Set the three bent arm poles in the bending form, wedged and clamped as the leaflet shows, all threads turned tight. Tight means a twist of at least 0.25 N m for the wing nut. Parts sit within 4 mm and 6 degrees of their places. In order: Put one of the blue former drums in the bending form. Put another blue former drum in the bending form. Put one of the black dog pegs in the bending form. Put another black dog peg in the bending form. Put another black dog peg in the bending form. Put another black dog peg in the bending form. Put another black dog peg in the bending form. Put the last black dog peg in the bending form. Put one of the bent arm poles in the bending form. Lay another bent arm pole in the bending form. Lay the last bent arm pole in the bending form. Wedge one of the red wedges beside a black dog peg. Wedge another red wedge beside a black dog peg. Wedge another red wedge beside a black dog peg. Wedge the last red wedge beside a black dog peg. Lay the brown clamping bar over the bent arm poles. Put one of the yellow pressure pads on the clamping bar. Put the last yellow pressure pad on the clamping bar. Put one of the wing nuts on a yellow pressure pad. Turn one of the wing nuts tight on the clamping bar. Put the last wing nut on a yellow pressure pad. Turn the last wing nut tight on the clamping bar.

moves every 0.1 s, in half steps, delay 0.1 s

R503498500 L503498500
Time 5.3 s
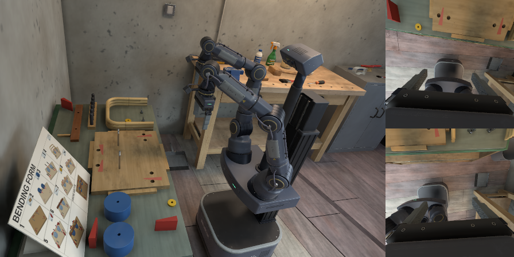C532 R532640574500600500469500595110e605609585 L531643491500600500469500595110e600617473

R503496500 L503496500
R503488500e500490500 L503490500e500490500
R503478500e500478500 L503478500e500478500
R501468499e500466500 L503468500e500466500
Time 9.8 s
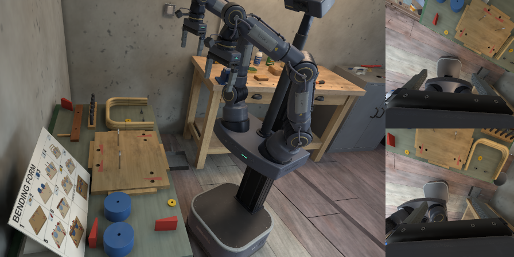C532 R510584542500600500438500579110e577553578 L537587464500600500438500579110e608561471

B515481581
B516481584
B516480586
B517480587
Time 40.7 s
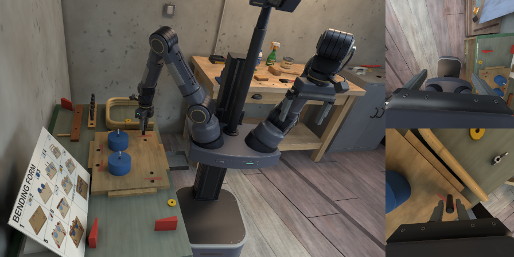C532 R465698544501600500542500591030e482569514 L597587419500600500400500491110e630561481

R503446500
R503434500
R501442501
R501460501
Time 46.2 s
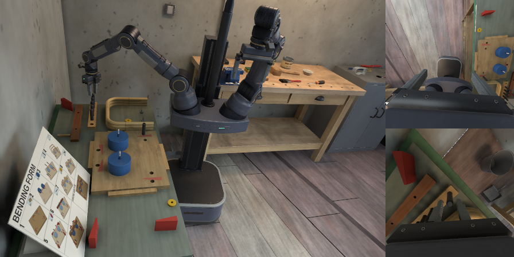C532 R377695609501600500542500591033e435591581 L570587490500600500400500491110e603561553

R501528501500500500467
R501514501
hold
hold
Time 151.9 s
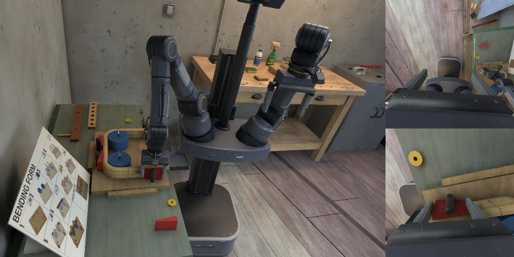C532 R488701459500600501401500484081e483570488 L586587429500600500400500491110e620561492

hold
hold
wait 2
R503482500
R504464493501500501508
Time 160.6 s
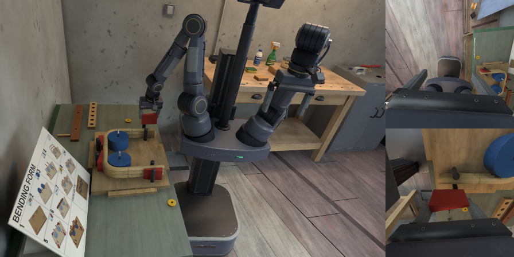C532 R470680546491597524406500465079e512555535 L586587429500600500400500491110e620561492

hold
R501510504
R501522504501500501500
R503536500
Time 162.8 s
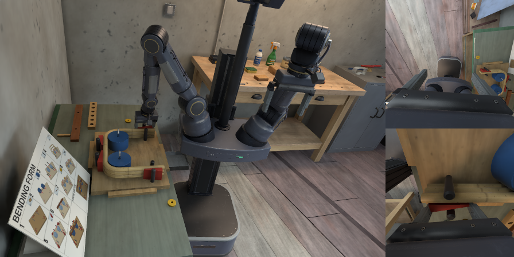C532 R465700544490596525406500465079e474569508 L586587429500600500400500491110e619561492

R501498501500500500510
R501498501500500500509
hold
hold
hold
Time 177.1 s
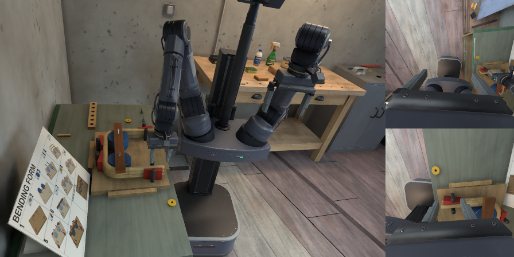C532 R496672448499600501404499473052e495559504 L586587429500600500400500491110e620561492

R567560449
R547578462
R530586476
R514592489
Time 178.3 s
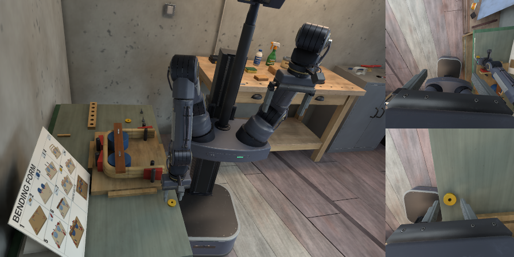C532 R512707435499600501403500474052e506576464 L586587429500600500400500491110e620561492

hold
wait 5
R500508500
R500518497499500499500
R500524497
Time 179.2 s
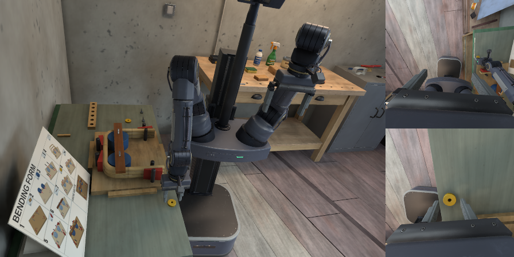C532 R512709435500600501403500474052e506577463 L586587429500600500400500491110e620561492

R500520500500500500460
R501512501500500500460
R501504501499500501460
hold
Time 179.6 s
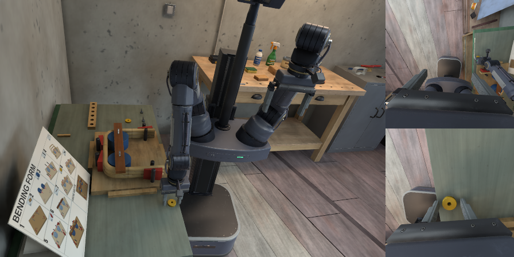C532 R512712434500600500403500474048e506580460 L586587429500600500400500491110e620561492

R501500501500500500460
hold
hold
R501484501
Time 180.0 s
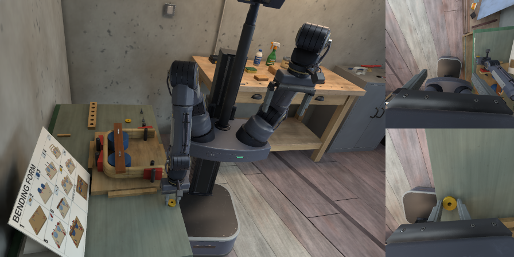C532 R512713434500600500403500474035e506580460 L586587429500600500400500491110e620561492

R499464504
R487434510
R471414519
R444414535
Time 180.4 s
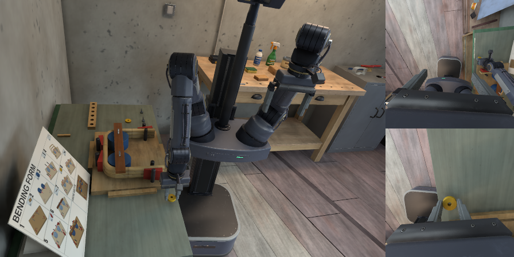C532 R509701436500600500403500474035e502572471 L586587429500600500400500491110e620561492

R423430547
R406442555
R402452560
R402458560
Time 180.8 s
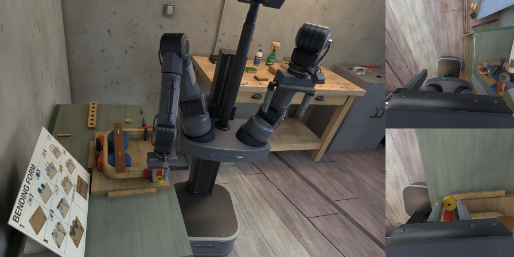C532 R494689445500600500403500474035e495565486 L586587429500600500400500491110e620561492

R399456562
R400456561
R403456558
R403458558
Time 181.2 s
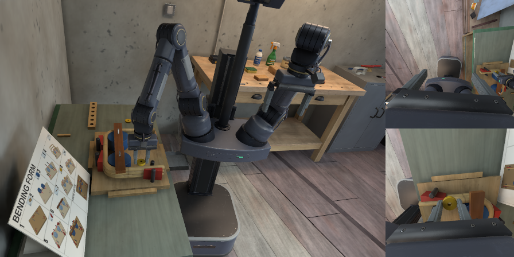C532 R472680458500600500403500474035e490561503 L586587429500600500400500491110e620561492

R402460557
R413468551
R433484540
R459508526
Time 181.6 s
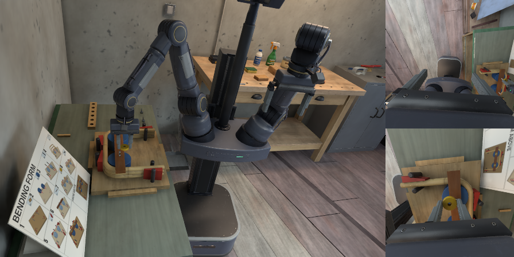C532 R454673469500600500403500474035e490559511 L586587429500600500400500491110e620561492

R480528514
R494530506
R500522503
R503510503
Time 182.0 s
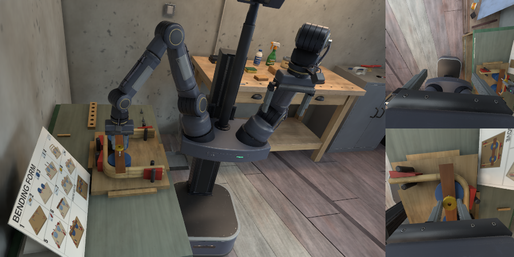C532 R449678471500600501403500474035e488561507 L586587429500600500400500491110e620561492

hold
hold
hold
R503506503
R504514504
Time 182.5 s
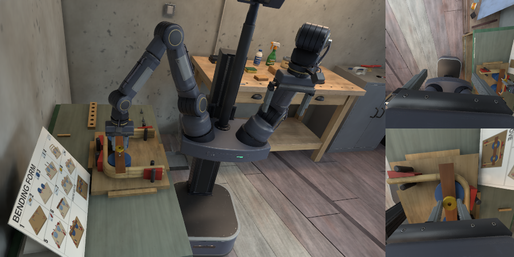C532 R449679471500600500403500474035e487561506 L586587429500600500400500491110e620561492

R504524504
R501530501
R501530501
R501526501
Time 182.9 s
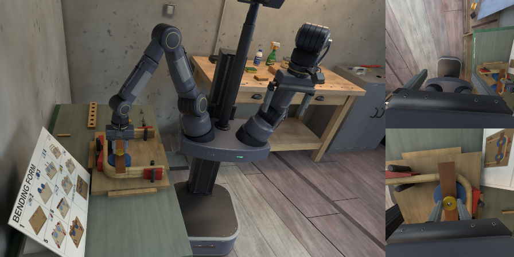C532 R449685471500600501403500474035e485564502 L586587429500600500400500491110e620561492

R501516501
hold
R501498501
hold
R501498501500500500513
hold
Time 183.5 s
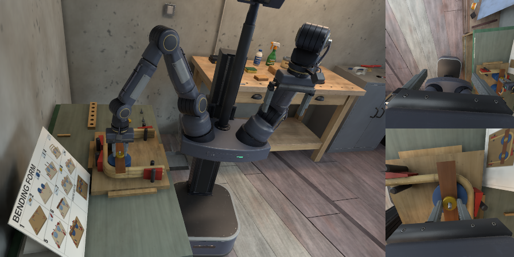C532 R449688471500600501403500474035e484565500 L586587429500600500400500491110e620561492

hold
hold
hold
hold
R501482504
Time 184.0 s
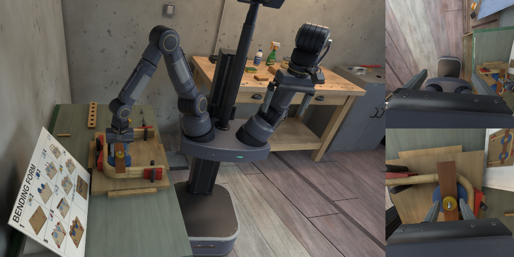C532 R449688471500600501403500474048e484565500 L586587429500600500400500491110e620561492

R500466508499504501500
R498452530499514501503
R495448555500526500500
R492466586500542500500
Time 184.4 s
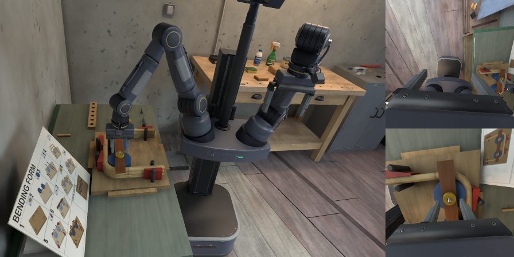C532 R449682474499600500402499478048e487562506 L586587429500600500400500491110e620561492

R487488613500556500500
R487500624500562500500
R487502624500564500500
R487502627500566500500
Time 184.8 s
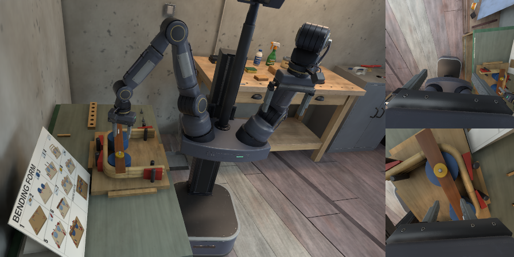C532 R447678495499600500401499514051e492558516 L586587429500600500400500491110e620561492

R487502627500564500500
R487502624500562500500
R484502627500564500500
R484502630501564499500
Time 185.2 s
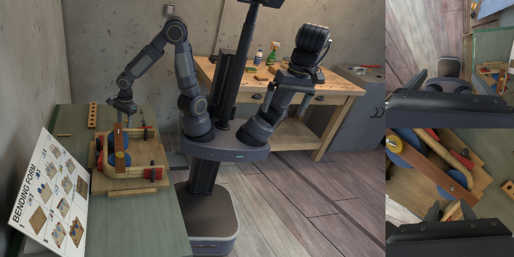C532 R444679521500600500418500557051e492558517 L586587429500600500400500491110e620561492

R486502626501562499500
R486502626500564500500
R487504624501562501500
R487510624501562501500
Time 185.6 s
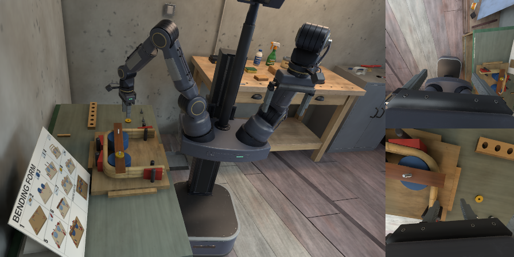C532 R441679547500600500453501589051e481564512 L586587429500600500400500491110e620561492

R487520619500560500500
R489540600500550500500
R492562583500542500500
R495580555501528501500
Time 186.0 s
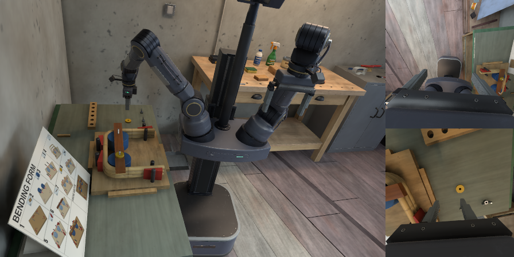C532 R438684571500600500494500600051e463578515 L586587429500600500400500491110e620561492

R498584533501516501500
R498576516
R500558506500502500500
R501540501
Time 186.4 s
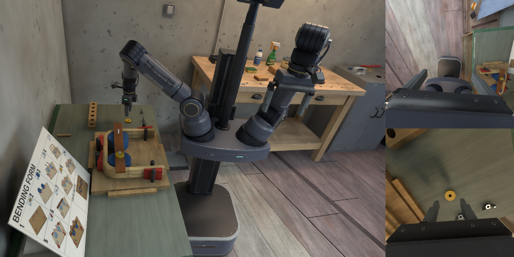C532 R437702580500600500508500600051e450593523 L586587429500600500400500491110e620561492

R503524500
hold
hold
R500498500
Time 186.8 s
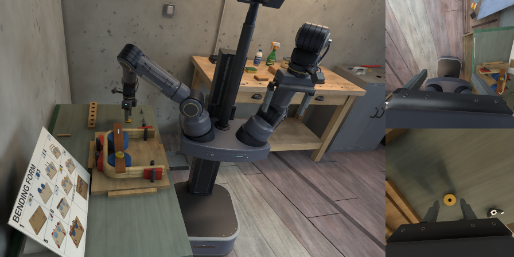C532 R437707580500600500509500600051e449595524 L586587429500600500400500491110e620561492

hold
hold
hold
R501510501
R501522501
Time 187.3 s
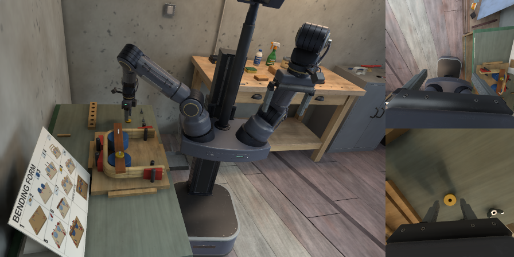C532 R437707580500600500508500600051e449595524 L586587429500600500400500491110e620561492

R501526501501500501500
R501520501501500501460
R503514500500500500460
R501506501500500500460
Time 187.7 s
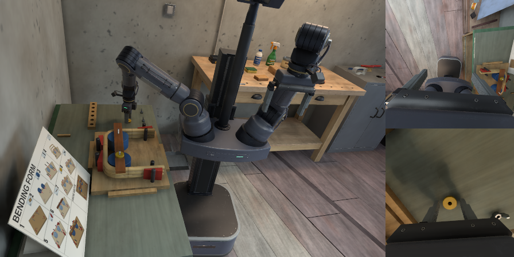C532 R437712580500600500508500600051e448598525 L586587429500600500400500491110e620561492

R500500500500500500460
R501500501500500500466
hold
hold
hold
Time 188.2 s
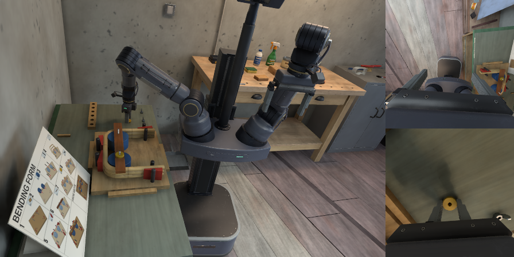C532 R437713580500600500508500600033e447599525 L586587429500600500400500491110e620561492

hold
R501482501
R501462496
R502434473
R502416448
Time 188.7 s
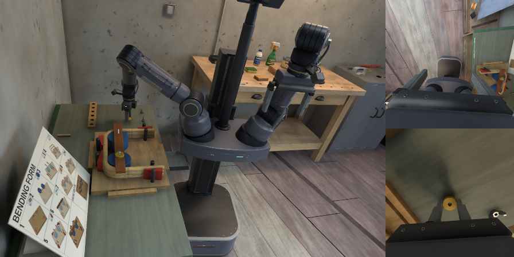C532 R437708579500600500508500600033e448596524 L586587429500600500400500491110e620561492

R504418418
R504434395e566428430
R506444383e576432435
R506446383
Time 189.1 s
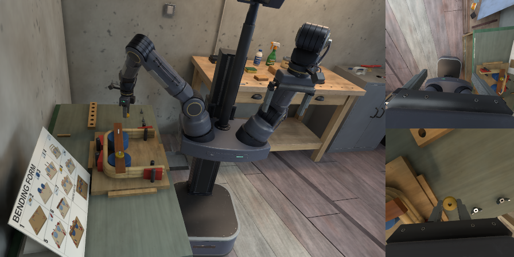C532 R437690557500600501508499600033e464577508 L586587429500600500400500491110e620561492

R506446380
R506446380
R504448381e594438531
R506446380
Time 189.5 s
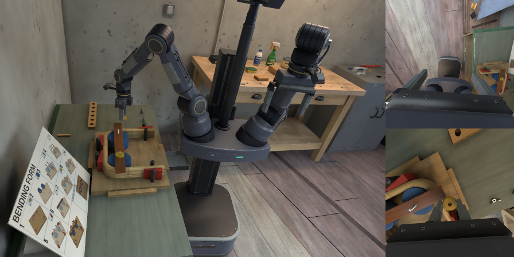C532 R438681536500600501508499600033e479566505 L586587429500600500400500491110e620561492

R504454395
R504470412
R504500443
R502526470
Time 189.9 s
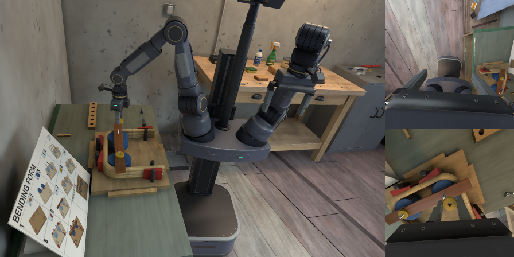C532 R438673515500600500508500600033e493558516 L586587429500600500400500491110e619561492

R502532490
R501522499
R503510503
hold
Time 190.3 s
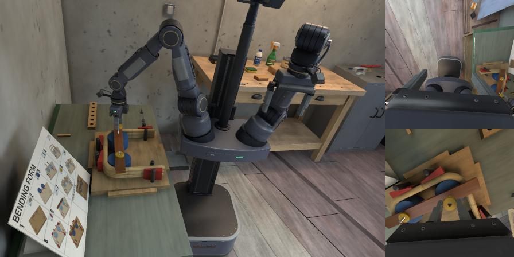C532 R438679512500600500508500600033e489560509 L586587429500600500400500491110e619561492

hold
hold
R500506503
R499514504
R499524504
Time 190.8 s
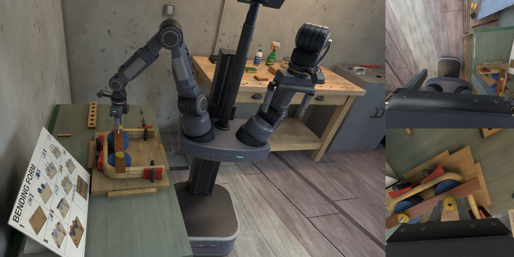C532 R438679512500600500508500600033e488561508 L586587429500600500400500491110e619561492

R501528501499500501500
R501530501
R501526501
R503516503
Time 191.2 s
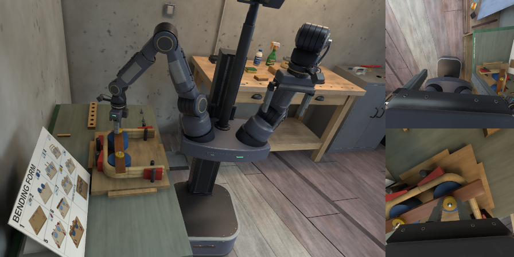C532 R438685513500600500508500600033e484564503 L586587429500600500400500491110e620561492

hold
hold
R501498501500500500514
hold
